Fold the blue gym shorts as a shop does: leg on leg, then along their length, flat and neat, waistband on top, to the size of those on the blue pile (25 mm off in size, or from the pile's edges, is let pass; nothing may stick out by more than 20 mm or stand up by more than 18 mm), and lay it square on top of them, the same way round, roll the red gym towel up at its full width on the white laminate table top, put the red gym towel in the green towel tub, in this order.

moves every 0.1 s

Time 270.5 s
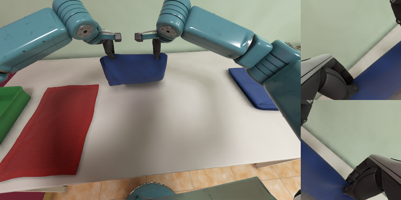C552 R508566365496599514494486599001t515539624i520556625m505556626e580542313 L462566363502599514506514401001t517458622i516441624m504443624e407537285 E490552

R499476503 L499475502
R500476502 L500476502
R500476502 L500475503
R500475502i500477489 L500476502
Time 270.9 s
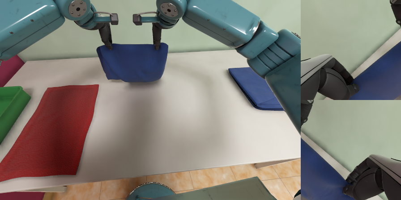C552 R508556366496599514494486599001t515539624i520556625m505556626e578537313 L462555364502599514506514401001t517458622i516441624m504443624e409532286 E490552

R500475501e496484501 L500476502
R500478500e498485500 L500478501
R500481501 L500480500
R500485500 L500485500
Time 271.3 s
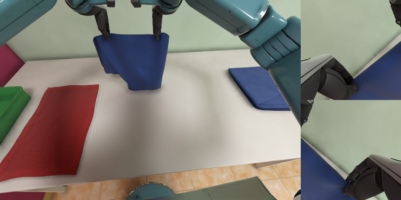C552 R508547367496599514494486599001t515539624i520556625m505555626e576531314 L462547364502599514506514401001t517458622i516441624m504443624e411527286 E490552

R500490500 L499490500
R500495500 L500495500
hold
R500499500 L500499500
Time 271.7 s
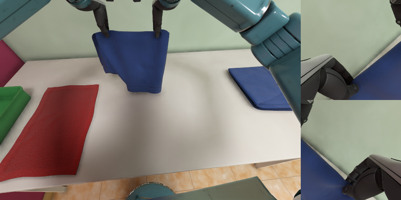C552 R508545367496599514494486599001t516539624i520556625m505555626e575530314 L462545364502599514506514401001t517458622i516441624m504443624e412526286 E490552

hold
hold
hold
hold
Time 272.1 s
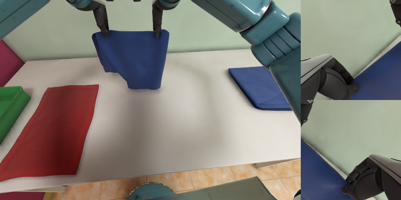C552 R508545367496599514494486599001t516539624i520556625m505555626e575530314 L462545364502599514506514401001t517458622i516441624m504443624e412526286 E490552

hold
hold
hold
hold
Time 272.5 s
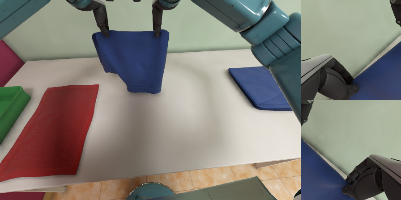C552 R508545367496599514494486599001t516539624i520556625m505555626e575530314 L462545364502599514506514401001t517458622i516441624m504443624e411526286 E490552

hold
hold
hold
hold
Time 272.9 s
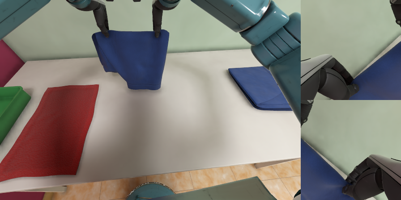C552 R508545367496599514494486599001t516539624i520556625m505555626e575530314 L462545364502599514506514401001t517458622i516441624m504443624e411526286 E490552

hold
hold
hold
hold
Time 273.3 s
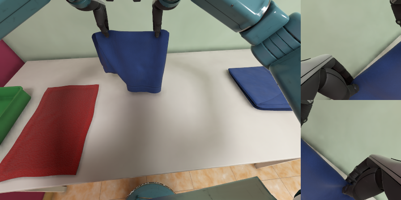C552 R508545367496599514494486599001t516539624i520556626m505555626e575530314 L462545364502599514506514401001t517458622i516441624m504443624e411526286 E490552

hold
hold
hold
hold
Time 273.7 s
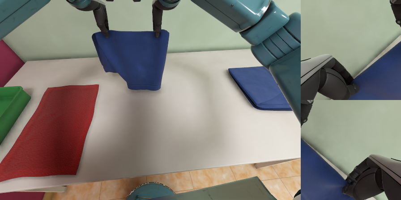C552 R508545367496599514494486599001t516539624i520556625m505555626e575530314 L462545364502599514506514401001t517458622i516441624m504443624e411526286 E490552

hold
hold
hold
hold
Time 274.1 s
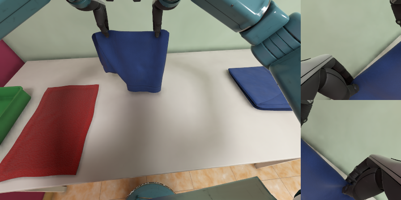C552 R508545367496599514494486599001t516539624i520556626m505555626e575530314 L462545364502599514506514401001t517458622i516441624m504443624e411526286 E490552

hold
hold
hold
hold
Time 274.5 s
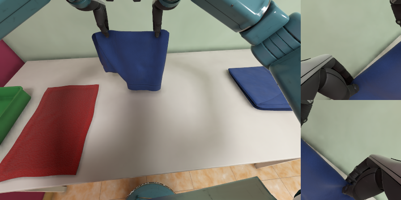C552 R508545367496599514494486599001t516539624i520556626m505555626e575530314 L462545364502599514506514401001t517458622i516441624m504443624e411526286 E490552

hold
hold
hold
hold
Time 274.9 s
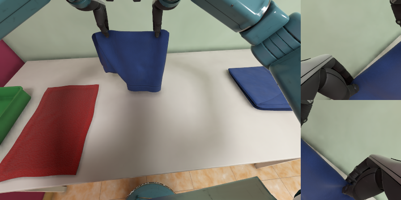C552 R508545367496599514494486599001t516539624i520556626m505555626e575530314 L462545364502599514506514401001t517458622i516441624m504443624e411526286 E490552

hold
hold
R500497497 L500498497
R501495493 L501495493e497495498
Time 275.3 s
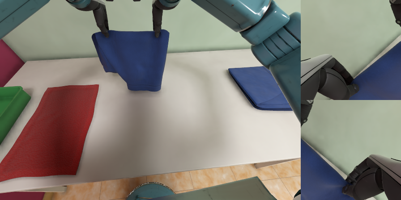C552 R508544366496599514494486599001t516539624i520556625m505555626e575529314 L462544364502599514506514401001t517458622i516441624m504443624e411526286 E490552

R501492488 L501492489501499500500e494494496
R501491485501500501500 L501491485e492495495
R502493481 L501494481501500500500e489498494
R502496479501500500500 L502496479502500500500
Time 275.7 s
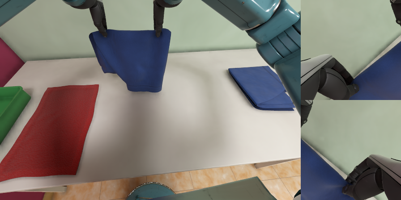C552 R508541359495599515494485599001t516539624i520556626m505555626e577528313 L462541357502599516507516401001t517458622i516441624m504443624e408523284 E490552

R502497477 L502497477502500500500
R502498476502500500500 L503497476
R503499476e509493497 L502499476501500500500
R503499476501500500500e510487496 L503500476501500500500
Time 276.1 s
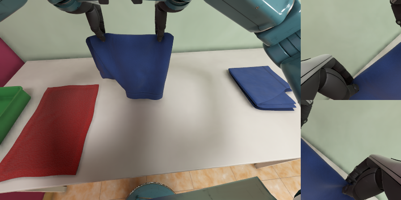C552 R509541349495598518494482598001t516539624i520556626m505555626e580528312 L463541347502598519507518402001t517458622i516441624m504443624e404524282 E490552

R502498475501500500500e511483495 L502500476501500500500
R502499475501500500500e509483495 L502499475501500500500
R502500476501500500500e508484495 L502499475501500500500
R503500476501500500500e506485495 L503499476501500500500
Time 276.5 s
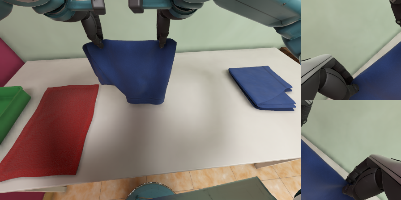C552 R510541339495598520494480598001t516539624i520556626m505555626e584521310 L465541336502598521507521402001t517458622i516441624m504443624e400524279 E490552

R502499476e505484495 L503499476501500500500
R502500476501500500500e504482494 L502500476501500500500
R502500476e504481494 L502501476
R502500476501500500500e502481493 L502501476501500500500
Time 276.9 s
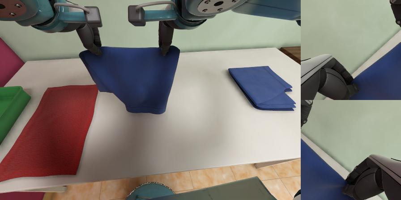C552 R511541329494597522494478597001t516539624i520556626m505555626e586514308 L466541326502597522507522403001t517458622i516441624m504443624e398523278 E490552

R502501476e502481493 L502502476
R502502477e501480492 L502501477501500500500e497490495
R502502478501499500500e501480492 L503501479e495484494
R502501481e500482492 L502501481e498487495
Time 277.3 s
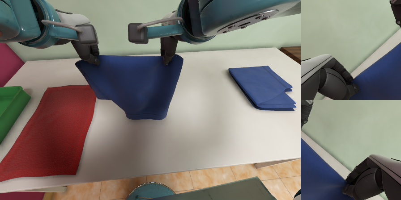C552 R512542319494597523494476597001t516539624i520556626m505555626e587505305 L467542317502597524507524403001t517458622i516441624m504443624e396520276 E490552

R502501486e499485493 L502502486500500500500e499491498
R501501491500500499500e499489495 L501501491e499493497
R500500495e498495498 L500501495e500496497
R500499498500500500500e499498499
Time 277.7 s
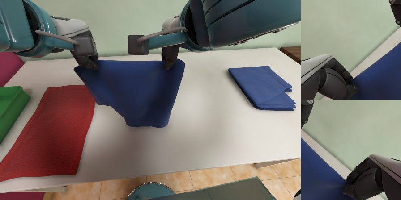C552 R513542316495597524494476597001t516539624i520556626m505555626e586501303 L467542313502597524507524403001t517458622i516441624m504443624e396517274 E490552

Re501499499
hold
hold
L500499500
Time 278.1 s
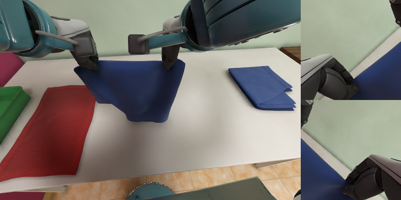C552 R513542316495597524494476597001t516539624i520556626m505555626e587501302 L467542313502597524507524403001t517458622i516441624m504443624e396517274 E490552

hold
hold
hold
hold
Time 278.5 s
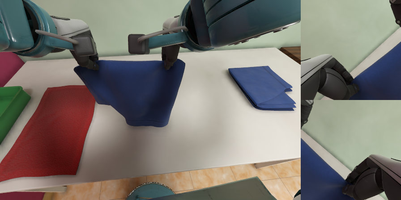C552 R513542316495597524494476597001t516539624i520556626m505555626e587501302 L467542313502597524507524403001t517458622i516441624m504443624e396517274 E490552

hold
hold
hold
hold
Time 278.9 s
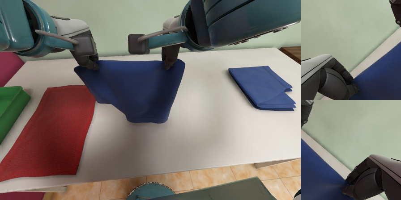C552 R513542316495597524494476597001t516539624i520556626m505555626e587501302 L467542313502597524507524403001t517458622i516441624m504443624e396517274 E490552

hold
hold
hold
hold
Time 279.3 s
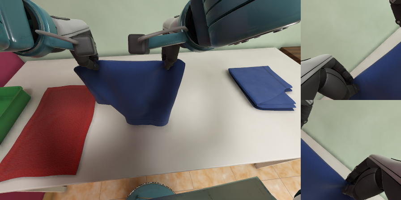C552 R513542316495597524494476597001t516539624i520556626m505555626e587501302 L467542313502597524507524403001t517458622i516441624m504443624e396517274 E490552

hold
hold
hold
hold
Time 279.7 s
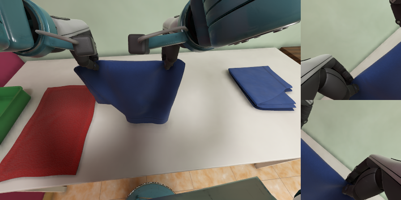C552 R513542316495597524494476597001t516539624i520556626m505555626e587501302 L467542313502597524507524403001t517458622i516441624m504443624e396517274 E490552

hold
hold
R500501503 L500501503
R499504507 L500503507
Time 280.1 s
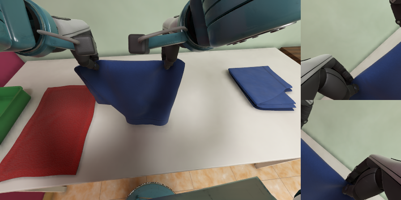C552 R513542317495597524494476597001t516539624i520556626m505555626e587501303 L467543314502597524507524403001t517458622i516441624m504443624e396517275 E490552

R499506511499500500500 L499506512499500500500
R499508515 L498508515
R498510518499500500500 L498510518499500501500
R498512520498500500500 L498511520499500501500
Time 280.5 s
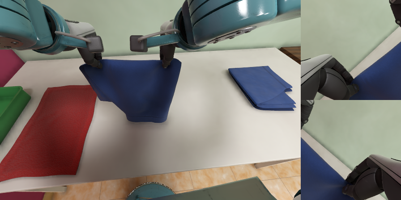C552 R512546323495597522494478597001t516539624i520556626m505555626e587505304 L466546321501597522506522403001t517458622i516441624m504443624e396520275 E490552

R498513521 L498512520498500500500
R499514520499500500500 L498513520
R499514519499500500500 L498514519499500500500
R498515519498500500500 L498515519499500500500
